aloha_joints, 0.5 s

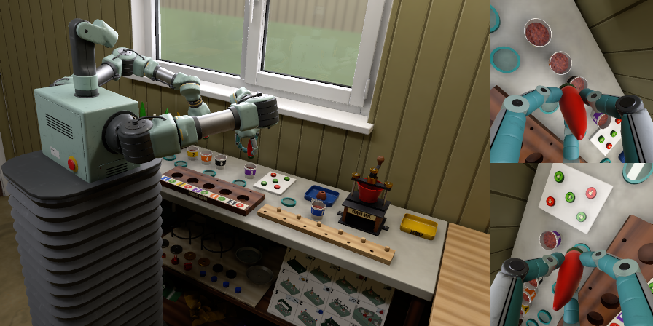R joints 102 30 -107 91 -121 79 36, 627 -146 180, 37 3 -93, -92 -10 -37, 23, tips 0 -18 145, 17 11 146, -17 10 146. L joints 105 24 -112 92 -124 78 57, 628 117 180, 42 3 -91, 90 10 42, 23, tips 0 20 146, 19 -10 147, -15 -9 146. Torso joints 383. Base. Camera -559 -1062 809, 71 56 -42, 65 -76 7
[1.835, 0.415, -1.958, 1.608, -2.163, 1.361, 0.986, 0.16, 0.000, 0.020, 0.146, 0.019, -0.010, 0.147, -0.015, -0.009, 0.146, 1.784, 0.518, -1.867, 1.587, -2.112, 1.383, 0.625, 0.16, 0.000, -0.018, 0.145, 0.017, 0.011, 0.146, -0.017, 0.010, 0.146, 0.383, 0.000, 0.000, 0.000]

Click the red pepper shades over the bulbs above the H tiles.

[1.835, 0.415, -1.957, 1.609, -2.163, 1.362, 0.987, 0.06, 0.001, 0.005, 0.139, -0.004, 0.004, 0.133, 0.004, 0.001, 0.135, 1.785, 0.519, -1.867, 1.589, -2.113, 1.383, 0.626, 0.05, 0.000, 0.002, 0.134, -0.014, -0.003, 0.125, 0.014, -0.006, 0.124, 0.383, 0.000, 0.157, 0.059]
